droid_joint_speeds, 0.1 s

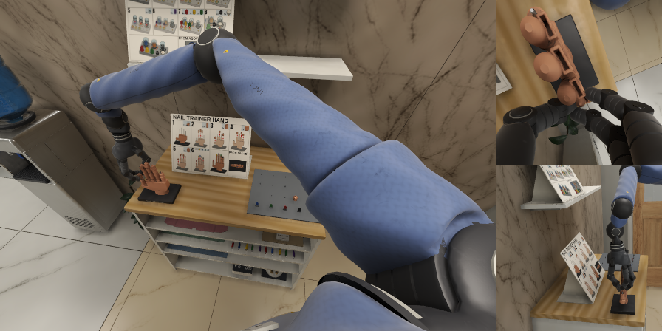R joints 100 0 -117 66 -67 25 38, 878 139 128, -7 6 -100, -50 86 9, 0, tips 0 -14 175, 15 17 178, -15 -3 172. Torso joints 745. Head -26 43. Camera 133 -37 745, 65 -32 -69, -43 -90 0

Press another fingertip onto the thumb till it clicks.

[-0.04, -0.01, -0.01, -0.03, 0.02, -0.02, -0.01, 1.00, 0.000, -0.011, 0.012, 0.000, -0.011, -0.010, 0.000, 0.000, 0.000, 0.000, 0.00, 0.00]
